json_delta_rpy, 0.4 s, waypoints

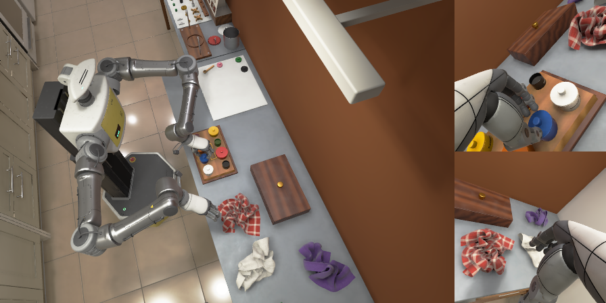R 577 -458 1116, 0 0 -100, 97 -26 0, 104, tips 9 -10 133, 25 112 135, 7 113 135, -11 113 131. L 549 -111 929, 4 -1 -100, -100 4 -4, 26, tips 15 -28 134, 26 -71 136, 7 -70 135, -11 -45 64. Base. Camera 723 -833 2366, -3 46 -89, 100 1 -3

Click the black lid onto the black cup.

{"right": {"position": {"x": -0.4, "y": 0.4, "z": 0.4}}, "left": {"position": {"x": 20.7, "y": 58.7, "z": 31.4}, "rotation": {"roll": -0.1, "pitch": 0.1, "yaw": 3.1}, "grip": 0.21, "thumb": {"thumb_x": 0.9, "thumb_y": -4.0, "thumb_z": -0.1}, "index": {"index_x": -0.3, "index_y": 1.8, "index_z": -0.3}, "middle": {"middle_x": -0.1, "middle_y": -0.1, "middle_z": 0.0}, "ring": {"ring_x": 0.0, "ring_y": 2.0, "ring_z": 6.4}}}
